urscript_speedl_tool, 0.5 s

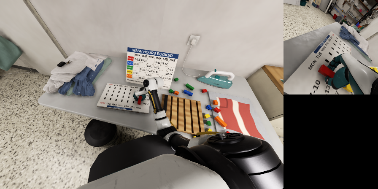R -8 635 406, -1 100 0, -99 -1 15, 23, tips 15 27 125, 23 65 125, 6 66 126, -10 43 56, -22 42 51. Base. Head -17 52. Camera 1419, 1 81 58, 100 -1 0

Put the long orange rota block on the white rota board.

speedl(in_tool([-0.021, -0.067, -0.090, 0.00, -0.01, 0.39]), a=5)
rq_move(164)
set_thumb([0.000, -0.007, 0.001])
set_index([0.000, 0.008, 0.000])
set_middle([0.000, 0.008, 0.000])
set_ring([0.001, -0.003, 0.016])
set_little([0.000, -0.005, 0.009])
set_base([0.000, 0.000, 0.000])
set_head([0.00, 0.00])
